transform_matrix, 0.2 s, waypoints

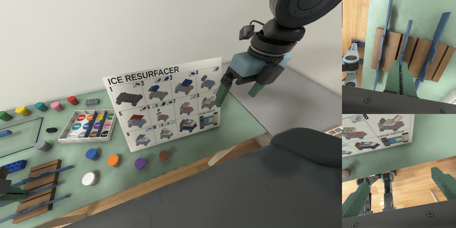R 366 -280 244, 0 0 -100, 0 -100 0, 110. L 357 389 66, 0 0 -100, 100 4 0, 2. Base. Camera 204 -24 477, 57 -20 -80, -33 -95 0
right matrix: 1.000 0.000 0.000 0.366 0.000 -1.000 0.000 -0.280 0.000 0.000 -1.000 0.244; gripper: 0.110
left matrix: -0.039 0.999 0.005 0.357 0.999 0.039 -0.003 0.389 -0.004 0.005 -1.000 0.066; gripper: 0.002
base: 0.000 0.000 0.000

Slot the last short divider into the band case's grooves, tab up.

left matrix: -0.169 0.986 -0.003 0.389 0.986 0.169 0.000 0.377 0.000 -0.003 -1.000 0.091; gripper: 0.000
